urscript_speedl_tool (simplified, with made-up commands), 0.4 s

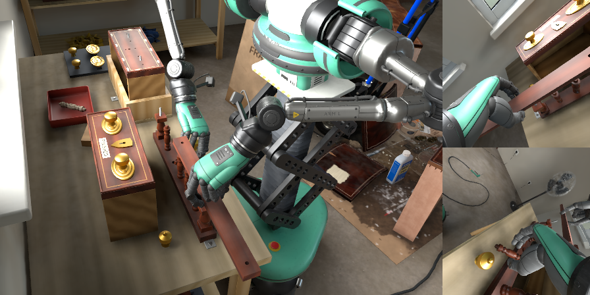R -44 730 823, -25 95 -21, 64 0 -76, 30, tips 15 24 124, 24 69 125, 6 69 126, -10 40 66, -22 39 60. L 11 620 567, 0 100 -2, 92 1 39, 29, tips 15 -24 124, 24 -68 125, 7 -68 126, -10 -43 56, -22 -42 51. Camera 773, 4 65 76, 100 -6 0

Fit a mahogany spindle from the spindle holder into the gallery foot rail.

right: speedl(in_tool([0.008, 0.000, 0.041, 0.00, 0.00, 0.00]), a=5)
right: rq_move(174)
right: set_thumb([0.000, 0.000, 0.000])
right: set_index([0.000, 0.000, 0.000])
right: set_middle([0.000, 0.000, 0.000])
right: set_ring([0.000, 0.000, 0.000])
right: set_little([0.000, 0.000, 0.000])
left: speedl(in_tool([-0.001, 0.000, 0.000, 0.00, 0.00, 0.00]), a=5)
left: rq_move(219)
left: set_thumb([0.000, 0.000, 0.000])
left: set_index([0.000, 0.000, 0.000])
left: set_middle([0.000, 0.000, 0.000])
left: set_ring([0.000, 0.000, 0.000])
left: set_little([0.000, 0.000, 0.000])
